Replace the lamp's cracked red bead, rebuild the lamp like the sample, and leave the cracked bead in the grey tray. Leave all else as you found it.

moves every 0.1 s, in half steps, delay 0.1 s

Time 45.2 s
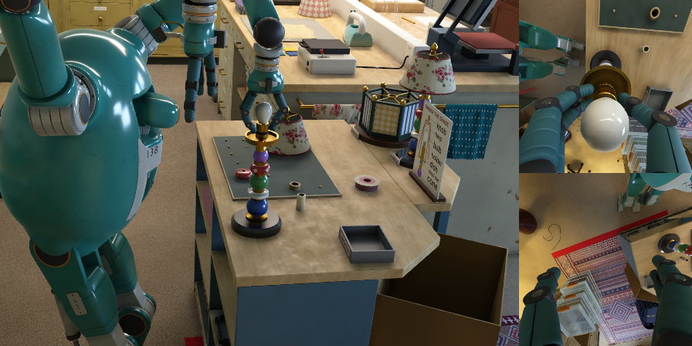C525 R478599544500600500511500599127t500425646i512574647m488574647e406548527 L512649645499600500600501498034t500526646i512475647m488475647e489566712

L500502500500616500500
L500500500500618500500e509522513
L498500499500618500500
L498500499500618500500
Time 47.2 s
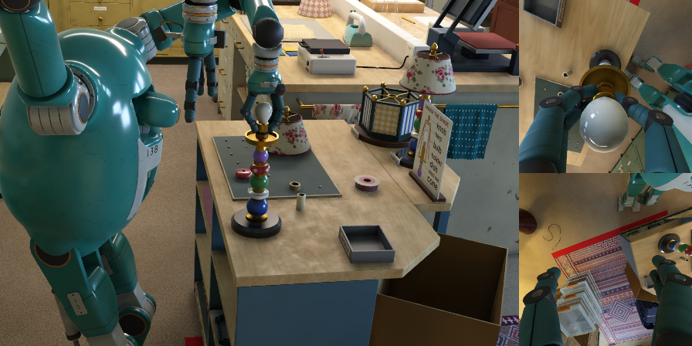C525 R479600544499600500511500599127t500425646i512574647m488574647e406548527 L511649644500600500414500449022t500520645i512481646m488481646e494580717

L502498501500390500500
L500498500500390500500
L500498500500390500500e492478494
L502498501500390500500
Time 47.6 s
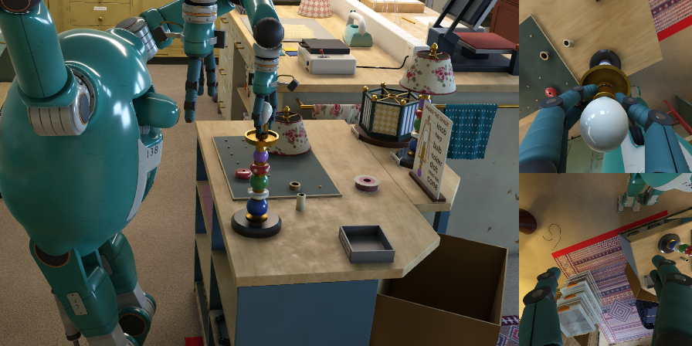C525 R479599544500600500511500599127t500425646i512574647m488574647e406548527 L511649644499600500484500401022t500520645i512481646m488482646e493575716

L500498500500388500500
L499498502500388500500e488476492
L499500502500390500500
L499498502500390500500
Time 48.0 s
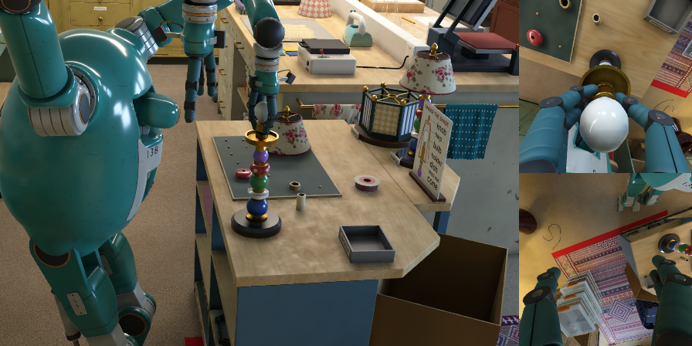C525 R479599544500600500511500599127t500425646i512574647m488574647e406548527 L512649645500600500562500422022t500520645i512482646m488482646e491571714

L500500500500390500500e490476489
L500500500502388501500
L500498500502390501500
L499498502500394500500
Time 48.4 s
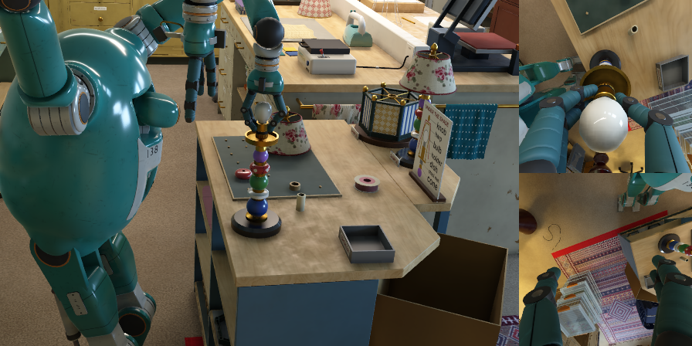C525 R479600544499600500511500599127t500425646i512574647m488574647e406548527 L512649645500600500599500483022t500520645i512481646m488482646e489567712

L499498502500416500500e489480490
L500500500500442500500
L500500500500470500500
hold
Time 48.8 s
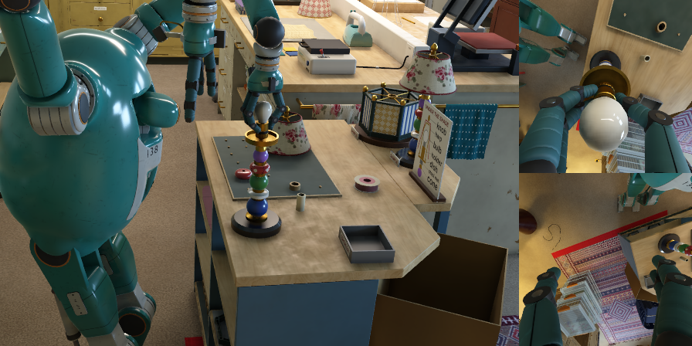C525 R478599544500600500511500599127t500425646i512574647m488574647e406548527 L512648645500600500590500544022t500520645i512481646m488481646e487563710

hold
L500498500
L500494500
L500492500
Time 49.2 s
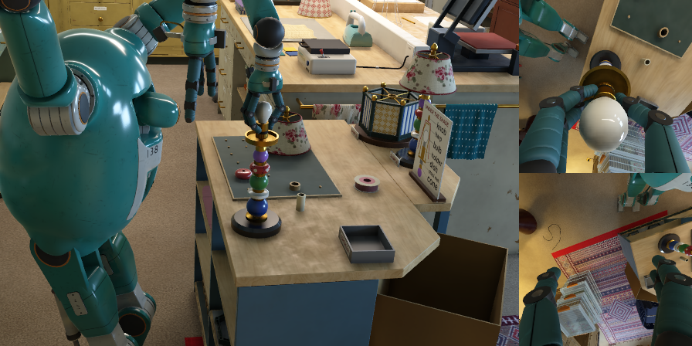C525 R479600544499600500511500599127t500425646i512574647m488574647e406548527 L512649645500600500588500548022t500520645i512481646m488481646e487563710

L500490500
L500490500
L500490500
L500490500
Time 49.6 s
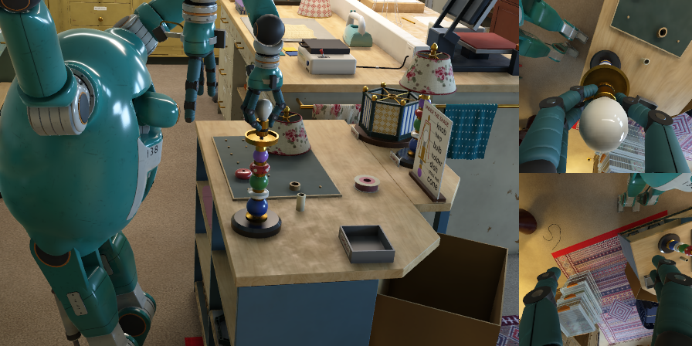C525 R479600544500600500511500599127t500425646i512574647m488574647e406548527 L512646645500600500588500548022t500520645i512481646m488481646e486562711

hold
hold
hold
L500496500
L502490501
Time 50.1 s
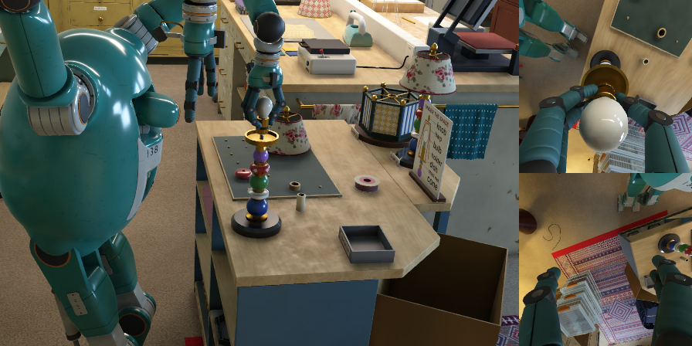C525 R479600544499600500511500599127t500425646i512574647m488574647e406548527 L512645645500600500588500548022t500520645i512481646m488481646e486562711

L513480502
L529474505
L557486511
L585506516
